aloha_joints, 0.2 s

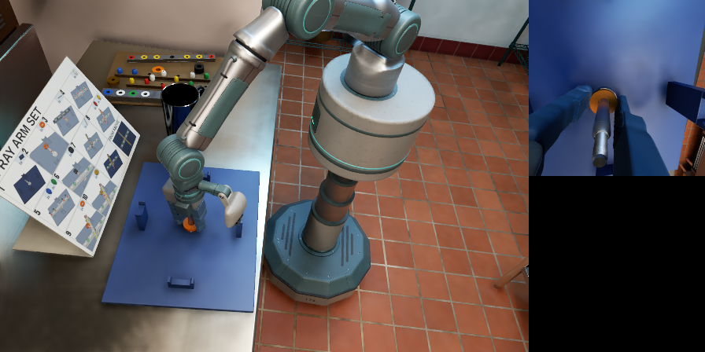R joints -50 61 77 5 47 -32, 430 494 932, -11 -3 -99, -97 22 10, 40. Torso joints 342. Base. Camera 266 1017 1777, 2 -65 -76, -98 -15 10
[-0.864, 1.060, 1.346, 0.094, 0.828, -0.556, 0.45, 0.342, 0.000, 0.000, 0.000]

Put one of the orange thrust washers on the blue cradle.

[-0.864, 1.061, 1.344, 0.094, 0.828, -0.557, 0.56, 0.342, 0.000, 0.000, 0.000]
